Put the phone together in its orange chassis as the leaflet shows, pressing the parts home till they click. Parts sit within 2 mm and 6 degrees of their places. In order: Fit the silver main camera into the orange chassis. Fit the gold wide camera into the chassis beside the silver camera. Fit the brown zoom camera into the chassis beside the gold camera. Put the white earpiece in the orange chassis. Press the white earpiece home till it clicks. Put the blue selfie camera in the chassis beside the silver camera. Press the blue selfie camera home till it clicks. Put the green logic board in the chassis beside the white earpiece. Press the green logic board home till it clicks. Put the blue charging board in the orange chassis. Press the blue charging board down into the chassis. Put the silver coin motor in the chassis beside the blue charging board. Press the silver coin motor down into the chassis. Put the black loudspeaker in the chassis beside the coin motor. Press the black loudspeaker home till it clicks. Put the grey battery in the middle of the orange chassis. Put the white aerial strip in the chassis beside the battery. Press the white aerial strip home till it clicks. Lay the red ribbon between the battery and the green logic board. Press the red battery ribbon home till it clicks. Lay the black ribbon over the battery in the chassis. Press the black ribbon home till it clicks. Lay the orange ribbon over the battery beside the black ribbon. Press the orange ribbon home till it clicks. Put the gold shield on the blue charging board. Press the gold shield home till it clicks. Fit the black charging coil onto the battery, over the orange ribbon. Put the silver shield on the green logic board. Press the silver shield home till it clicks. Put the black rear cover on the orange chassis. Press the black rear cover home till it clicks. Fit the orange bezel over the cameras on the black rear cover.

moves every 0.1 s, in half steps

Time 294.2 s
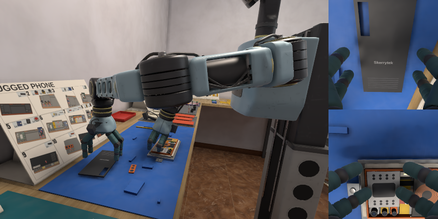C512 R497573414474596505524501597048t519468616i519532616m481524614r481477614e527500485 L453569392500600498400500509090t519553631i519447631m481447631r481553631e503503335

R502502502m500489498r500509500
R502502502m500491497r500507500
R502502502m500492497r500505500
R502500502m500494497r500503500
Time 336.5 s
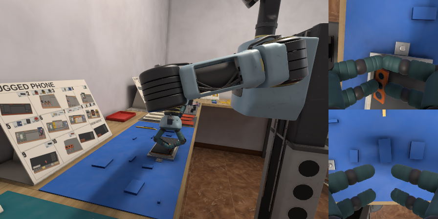C512 R522557483474596506525501597018t519483609i519517609m481517610r481482609e584490538 L510571408497595469401500512000t519505608i519494608m481487609r481509605e502508348

L502500498
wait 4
L501500496
hold
hold
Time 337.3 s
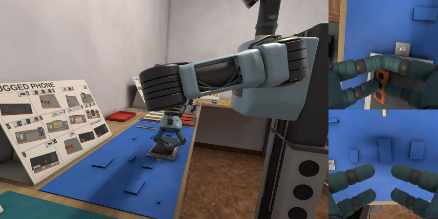C512 R522557483474596506525501597018t519483609i519517609m481517610r481482609e584490538 L510571407497595469401500511000t519505608i519494608m481487609r481509605e501508348

hold
L503502496
L503506496498500498500
L501508496
L500510498
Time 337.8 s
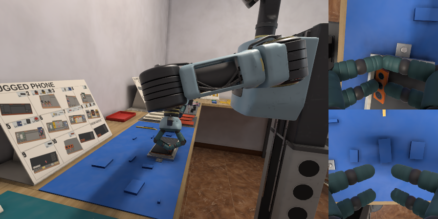C512 R522557483474596506525501597018t519483609i519517609m481517610r481482609e584490538 L510572407498595469401501511000t519505608i519494608m481487609r481509605e501508348

hold
hold
L502502498
hold
